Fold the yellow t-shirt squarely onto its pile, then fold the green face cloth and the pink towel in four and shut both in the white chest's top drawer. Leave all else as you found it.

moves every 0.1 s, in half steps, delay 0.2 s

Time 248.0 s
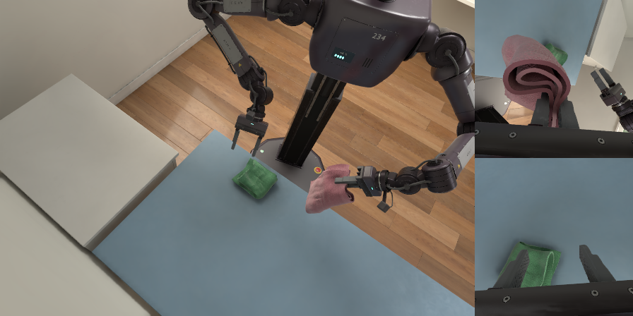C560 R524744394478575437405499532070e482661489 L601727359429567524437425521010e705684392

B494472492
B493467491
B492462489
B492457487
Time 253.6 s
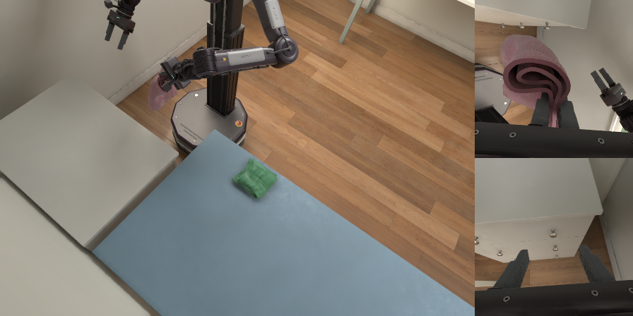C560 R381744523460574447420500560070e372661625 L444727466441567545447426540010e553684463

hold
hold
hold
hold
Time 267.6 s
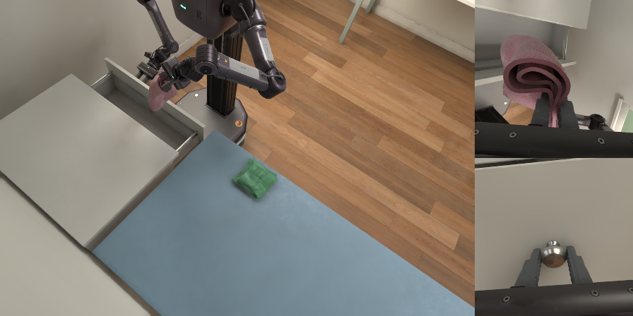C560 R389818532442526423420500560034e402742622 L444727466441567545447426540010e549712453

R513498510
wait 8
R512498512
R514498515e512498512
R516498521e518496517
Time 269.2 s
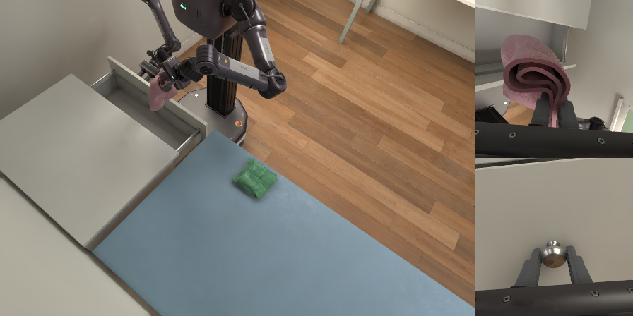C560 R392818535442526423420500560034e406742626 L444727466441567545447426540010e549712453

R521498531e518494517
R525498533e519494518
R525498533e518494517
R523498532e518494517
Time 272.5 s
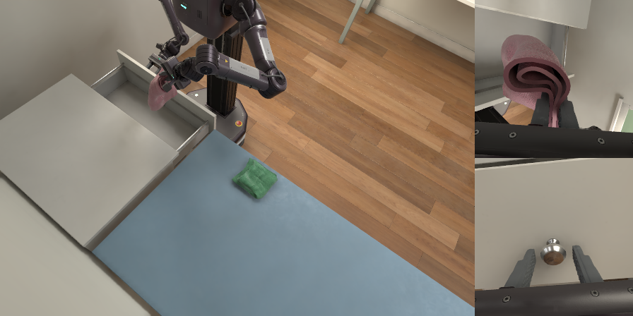C560 R401817548442526422420500560051e416738634 L444727466441567545447426540010e549712453

R501500503
R506498510
R511494516501500498500
R518490525504500498500
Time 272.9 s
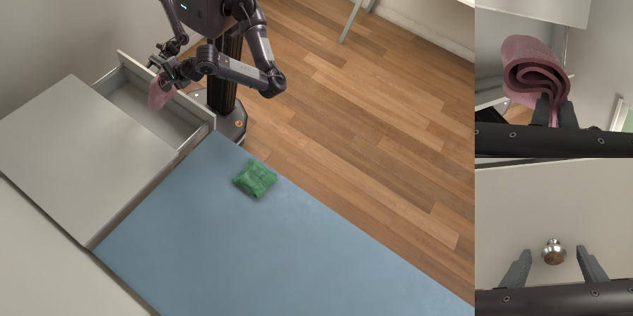C560 R401817548442526423420500560062e416738635 L444727466441567545447426540010e549712453

R521488531e509484519 L501498503
R518486529501500498500e515480523 L500498504
R511484525504500498500e503478523 L497500505e502490497
R501478522508494495500 L493502508e505486496
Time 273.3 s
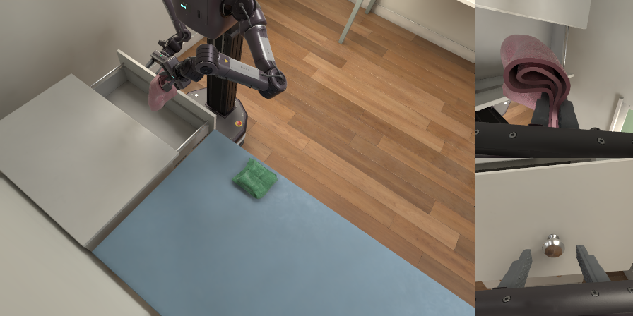C560 R405815553443528423420500560062e418734639 L444727466441567545447426540010e549712453

R493474519510488494500 L490504508e498492496
R488468521513484494500 L484504511e493496496
R484462523516484493500 L479506516e490496494
R485456526514484492500 L478508517e490494494
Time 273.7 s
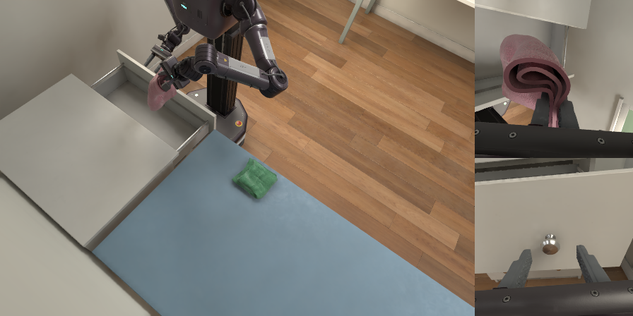C560 R404809559450537422415499553062e407724643 L441728467441567545447426540010e549710452

R482452527514484492500e411422489 L477510519e488492493
R480452526514484492500e409418477 L473512521e486490492
R480452526513484494500 L471512522e483490490
R480452526513484494500 L467512525e476494490
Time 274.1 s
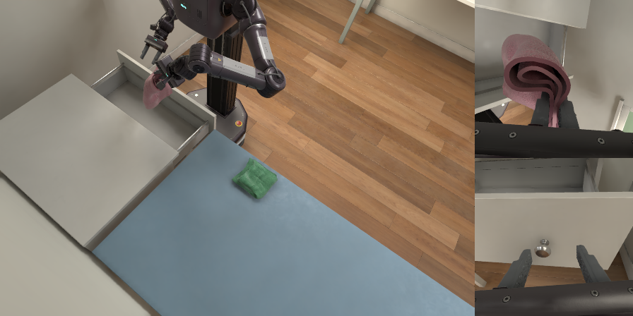C560 R401800564461548421410499544062e388706641 L437730471441567545447426540010e546708450

R480454526514484492500 L463514527e466504491
R476454521515484495500 L460518528e462512494
R470454515516484496500e443408423 L458518531
R462454510518484497500e454398417 L456518532
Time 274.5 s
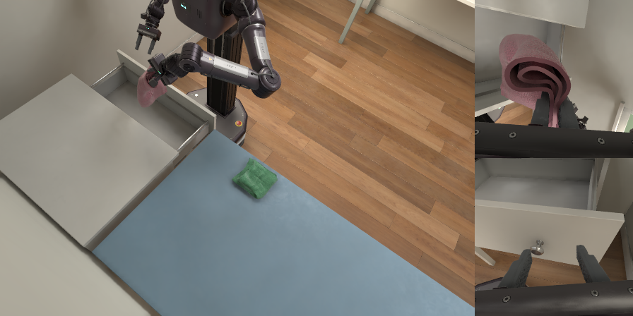C560 R395789570475560424405500531062e372687629 L427735477441567545446426540010e539709448

R452454507518484497500 L455520534
R448456502518484497500 L451522536
R446458496518484497500 L448522537
R447464492518484497500 L447524538
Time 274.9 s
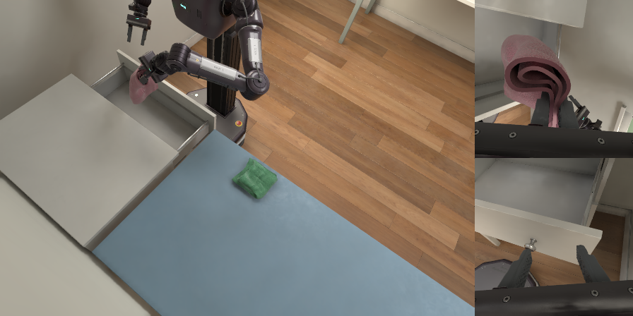C560 R387780571485570430402500520062e364664609 L417739484441567545447426540010e528713448

R451470489518484497500 L446524540e436528514
R452476490517486498500e528432437 L442524543e434526517
R456480488516488500500e532440465 L440526543
R459482487515490502500e534446481 L437526544
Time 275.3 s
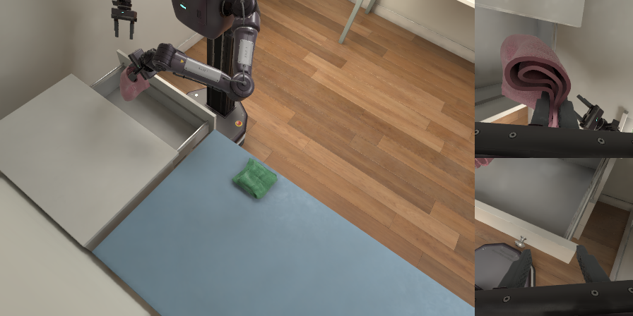C560 R373773569496580440400500507062e368646591 L403745493441567545446426540010e514718451

R457482486515490502500e534454485 L436526546
R456484484516488500500e529462489 L436528546
R457488479516488500500e522472494 L433528546
R458492477516488500500e515482497 L432530548
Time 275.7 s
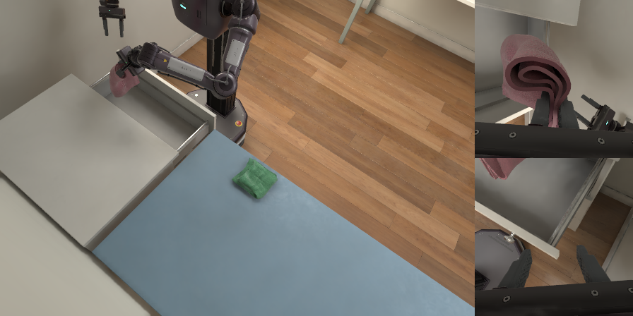C560 R364769566500586449400499500062e375635588 L389751502441567545447426540010e499721456

R461494479515490502500e510490499 L436528546
R478496487509494501500e504496500 L462516529
R496496495 L490502508
hold
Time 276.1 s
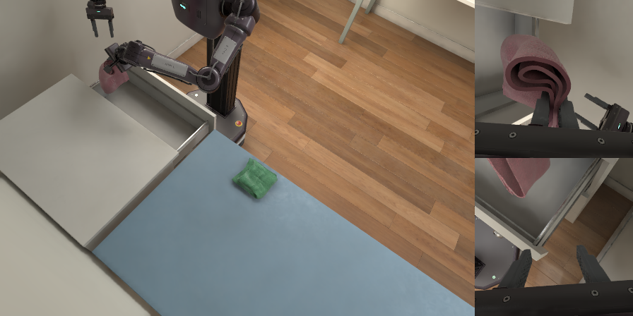C560 R355768561503591459400500491062e378632587 L375758512441567545446426540010e487722463

hold
hold
hold
hold
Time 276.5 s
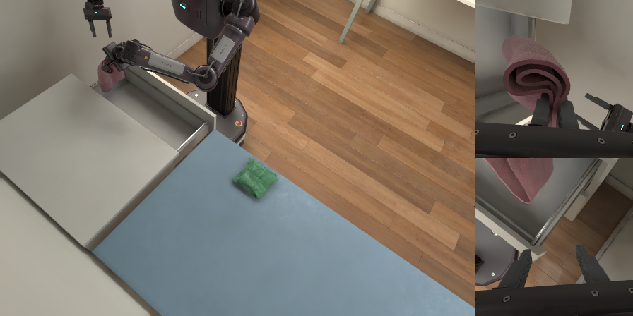C560 R355768561504591460400500491062e378632588 L374758512440567545447426540010e487722463

L504496500
hold
hold
L504498500
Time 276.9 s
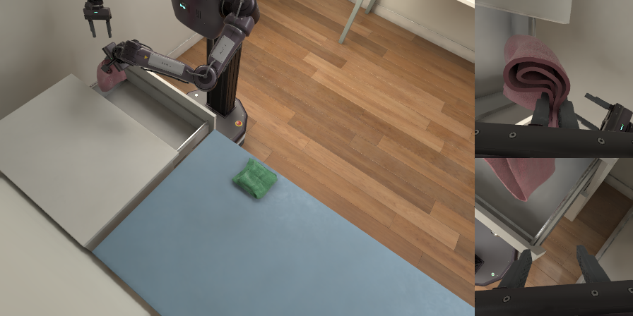C560 R355768561504591460400500491062e378632588 L374758512441567545447426540010e487722463

hold
hold
hold
hold
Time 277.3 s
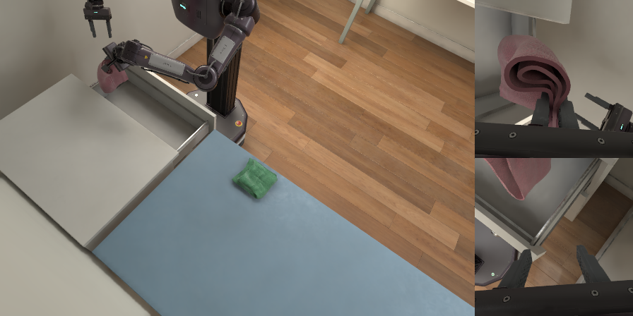C560 R355768561504591460400500491062e378632588 L375758512441567545447426540010e487722463

hold
hold
hold
hold
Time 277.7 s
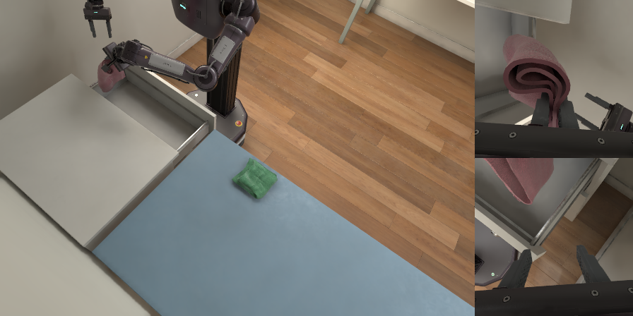C560 R355768561504591460400500491062e378632588 L375758512441567545447426540010e487722463

hold
hold
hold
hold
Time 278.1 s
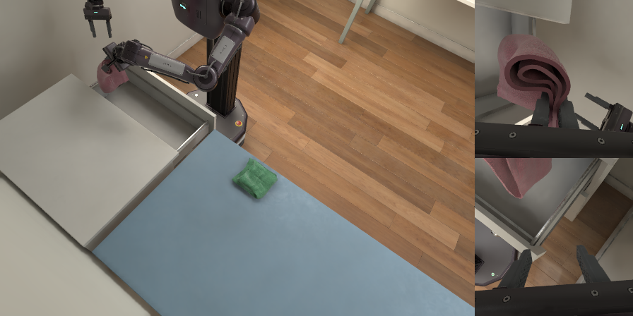C560 R355768561504591460400500491062e378632588 L375758512441567545447426540010e487722463

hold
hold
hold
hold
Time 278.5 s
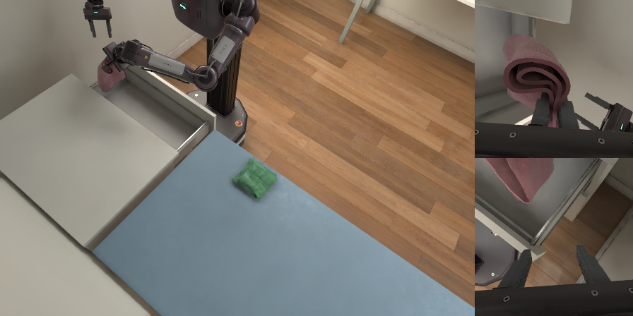C560 R355768561504591460400500491062e378632588 L375758512441567545447426540010e487722463

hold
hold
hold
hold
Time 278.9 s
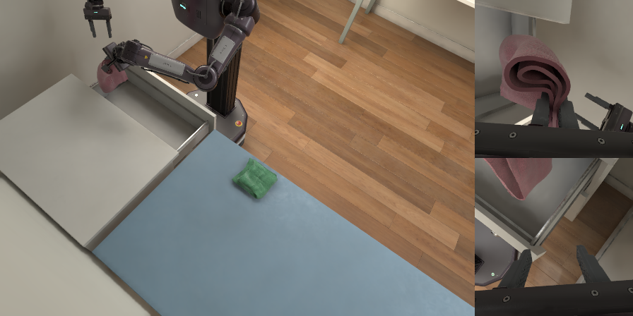C560 R355768561504591460400500491062e378632588 L375758512441567545447426540010e487722463

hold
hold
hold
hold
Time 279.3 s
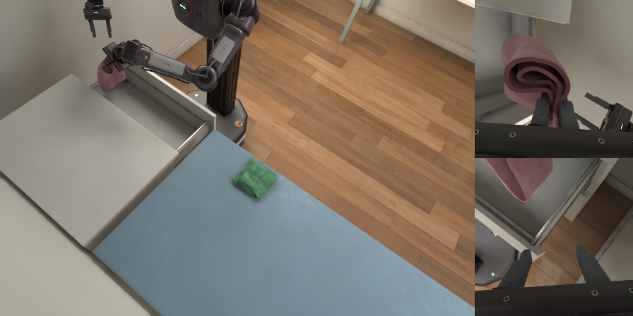C560 R355768561504591460400500491062e378632588 L375758512441567545447426540010e487722463

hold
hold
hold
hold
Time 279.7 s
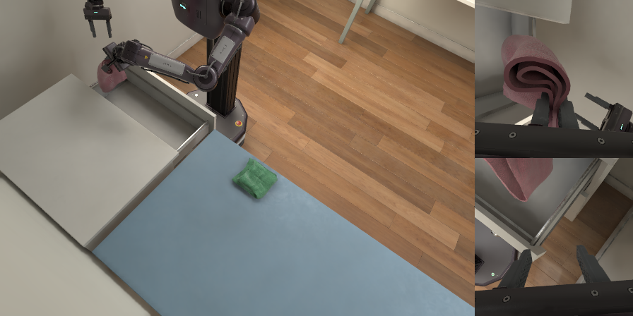C560 R355768561504591460400500491062e378632588 L375758512441567545447426540010e487722463

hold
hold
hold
L492506509
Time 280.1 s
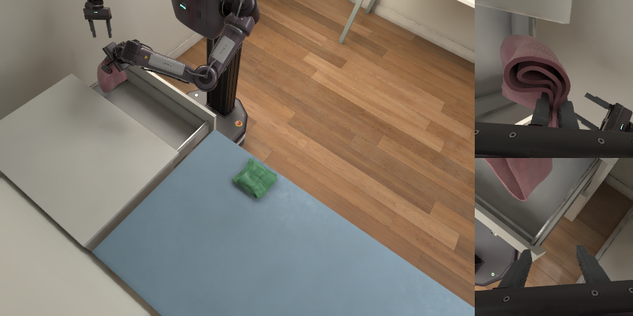C560 R355768561504591460400500491062e378632588 L375758512441567545447426540010e487722463

L481514517
L477516519
L480516518
L481518517
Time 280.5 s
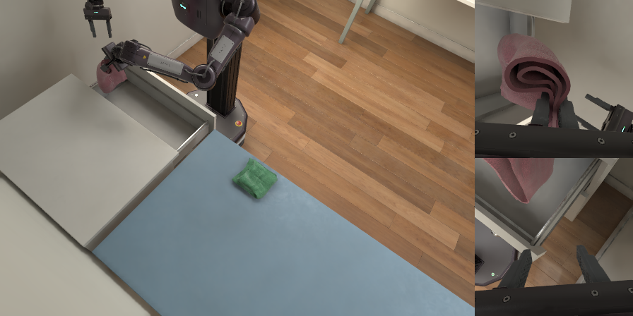C560 R355768561504591460400500491062e378632588 L371760515441567545447426540010e484722465

L484520516
L486520515
L488522512
L487522511
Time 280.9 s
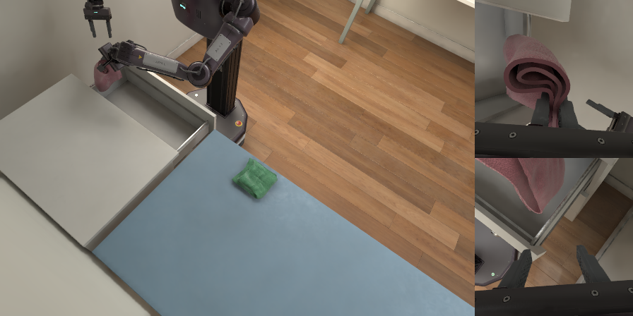C560 R355768561504591460400500491062e378632588 L367765518441567545447426540010e480723469

L489524510
L491528511
L490530508
L491530507
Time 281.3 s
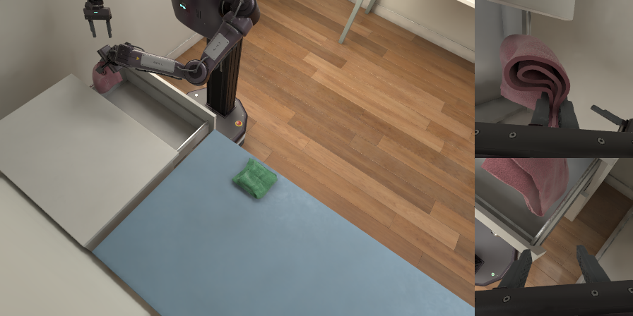C560 R355768561504591460400500491062e378632588 L363771521441567545447426540010e478725473

L493530508e487500513
L497530505e488500512
L498528503e493502512
L503528502
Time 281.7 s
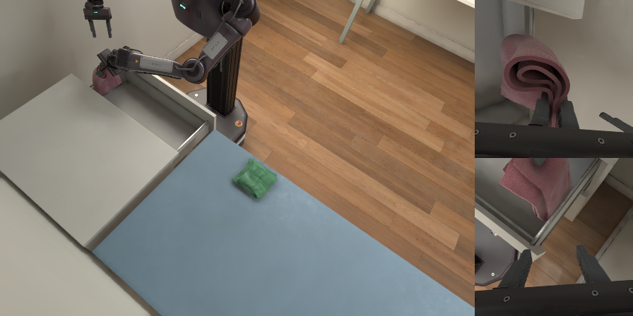C560 R355768561504591460400500491062e378632588 L361779522441567545447426540010e476726475

L507528500
L510528494
L511524493
L516522489
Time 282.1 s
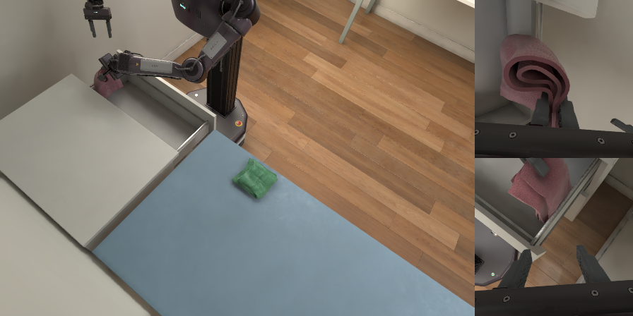C560 R355768561504591460400500491062e378632588 L361785523441567545447426540010e476728477

L522520487
L525518485
L530518481
L533520480
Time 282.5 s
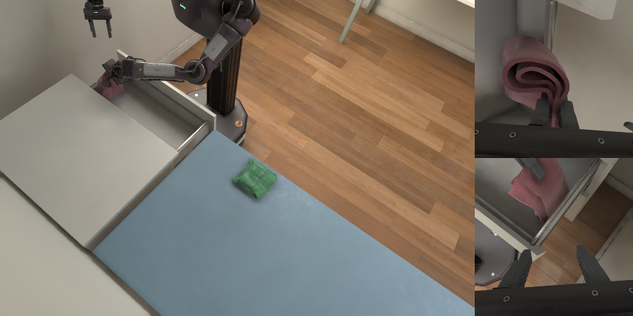C560 R355768561504591460400500491062e378632588 L365790520441567545447426540010e480730476

L535522476
L536524475
L536528475e525504485
L538530476e524504486
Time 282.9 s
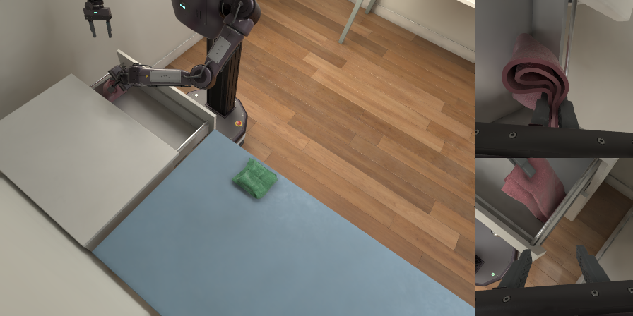C560 R355768561504591460400500491062e378632588 L372796514440567545447426540010e487733473

L536530475e525506489
L535532476e521506492
L534532478
L531532479
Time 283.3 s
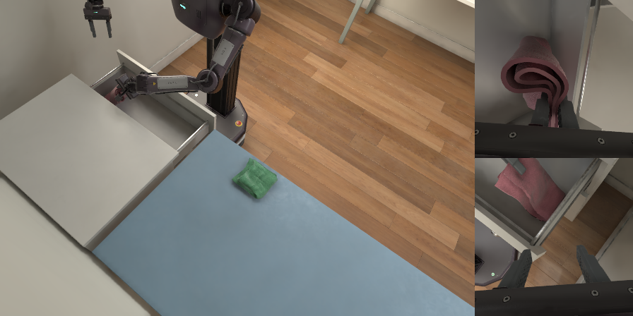C560 R355768561504591460400500491062e378632588 L380803508441567545447426540010e493734470

L530532481
L527530481
L527532481
L525532485
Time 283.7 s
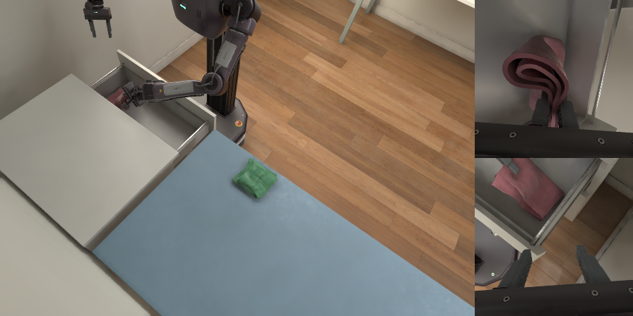C560 R355768561504591460400500491062e378632588 L385810504441567545447426540010e498736469

L523530485
L520530486
L519528488
L515526490
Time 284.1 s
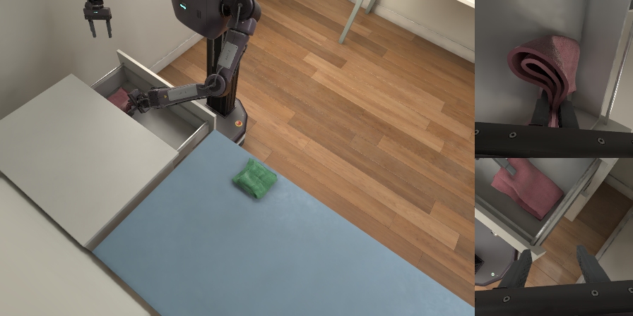C560 R355768561504591460400500491062e378632588 L390817501441567545447426540010e500738470

L512524491
L511520493
L510518494
L508514498
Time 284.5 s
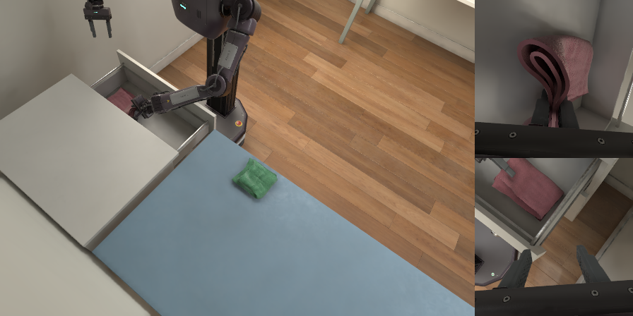C560 R355768561504591460400500491062e378632588 L393823498441567545447426540010e500739471

L505512499
L505508499
L504506500
hold
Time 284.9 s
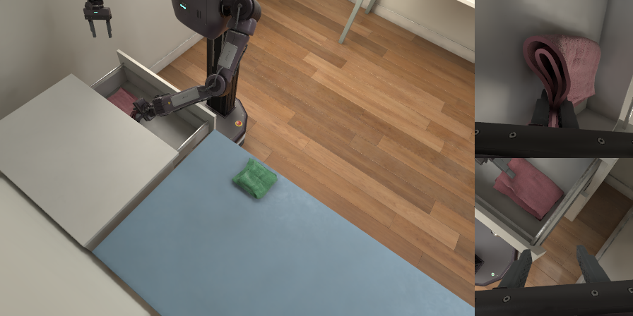C560 R355768561504591460400500491062e378632588 L394827498440567545447426540010e499740472

hold
L503498499
hold
hold
hold
L502498501500500500510
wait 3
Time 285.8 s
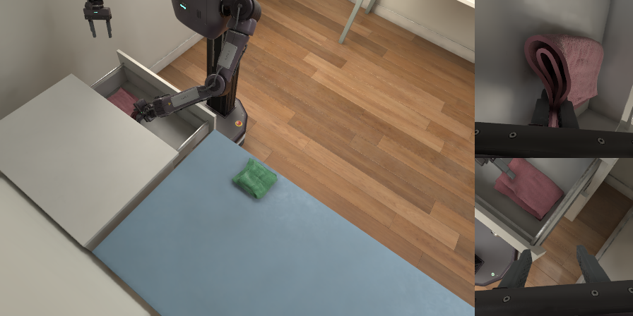C560 R355768561504591460400500491062e378632588 L394828497441567545446426540010e499740472

hold
hold
L503498499500500500508
L503496499
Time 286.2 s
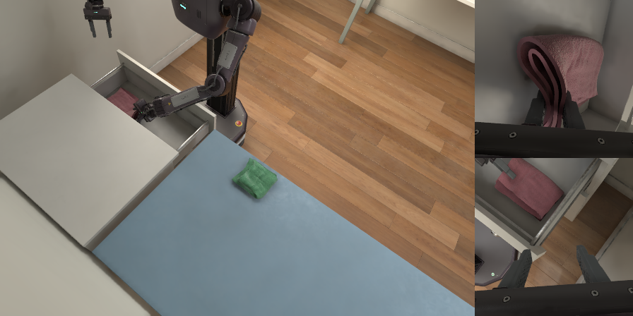C560 R355768561504591460400500491062e378632588 L394828498441567545447426540020e499740472

L503494499500500500508
L503492499
L504494500500500500508
L504494500
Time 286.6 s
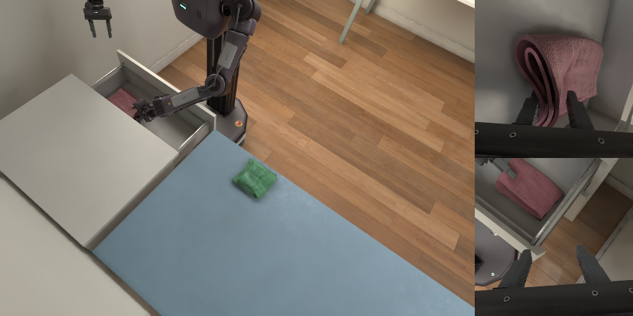C560 R355768561504591460400500491062e378632588 L394827497441567545446426540036e500740472

L505494499
L508494495
L515494490498500499500
L523496485496500495500e510490483
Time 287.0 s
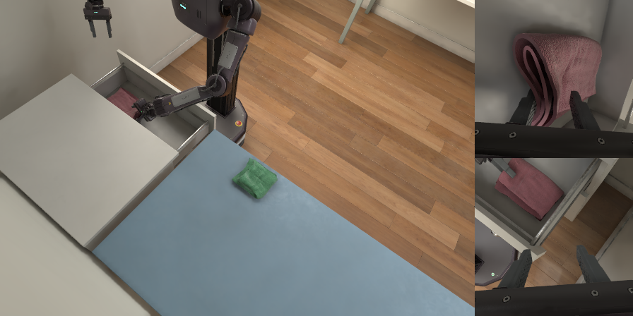C560 R355768561504591460400500491062e378632588 L395826497441567545446426540044e501739471

L528494480495500492500
L536494475493500491500
L537492473493500491500
L538492476493500491500
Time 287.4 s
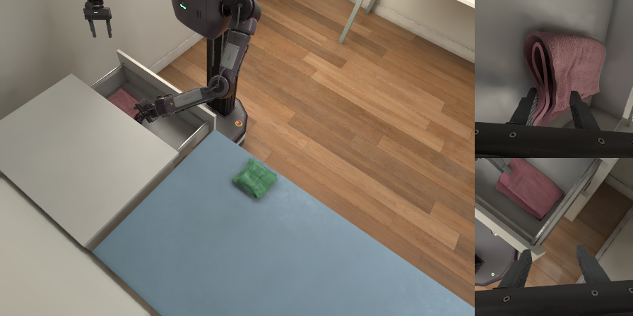C560 R355768561504591460400500491062e378632588 L401825492444572542443430543044e505737467

L534488478493500491500
L530482481493500491500
L527472481493500491500
L525464485492500490500
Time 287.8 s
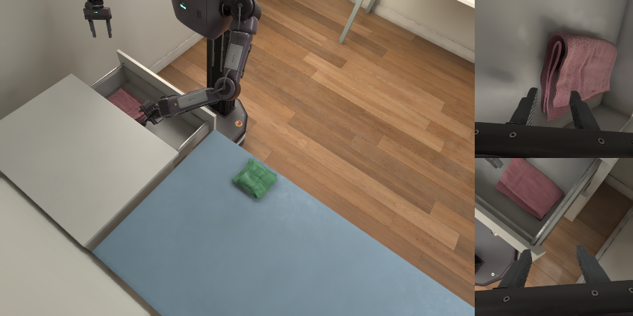C560 R355768561504591460400500491062e378632588 L408822487449577538438437546044e511735463

L524458486492500490500e510472476
L520454489493500491500
L519452491494502490500
L518452492494502490500
